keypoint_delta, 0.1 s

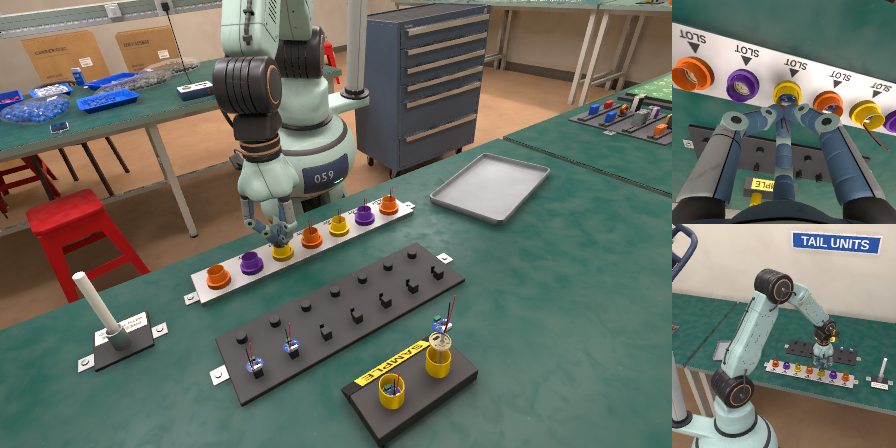R -134 376 518, -1 100 -2, 97 2 25, 1, tips 0 -9 146, 6 4 147, -8 4 147. Base. Camera 439, -5 57 82, 100 9 0

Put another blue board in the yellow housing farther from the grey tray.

R500502500504501501495501499t500501499i498500499m501499500 B500500500
